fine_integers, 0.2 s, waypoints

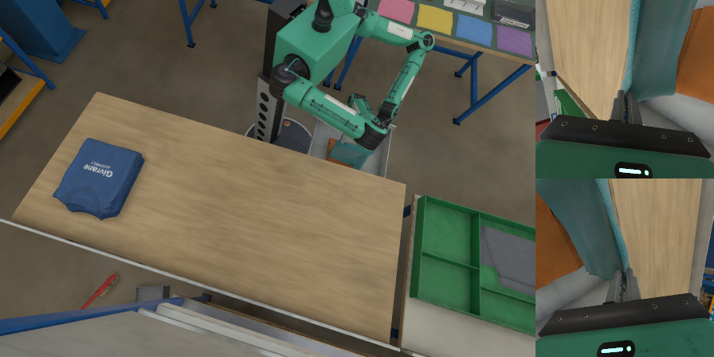R 381 -54 890, 29 -64 -71, 28 -65 70, 7. L 524 12 888, 29 -64 -71, -29 65 -70, 4. Base. Camera 467 -921 2123, -18 33 -93, 77 64 8
38122,-5359,89014,23212,4800,2077,716,52368,1200,88808,-5705,27098,-11079,373,0,0,0

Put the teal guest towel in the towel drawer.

38117,-5406,88097,22668,4677,2219,577,52379,1159,87876,-5603,26675,-11786,0,2,4,4
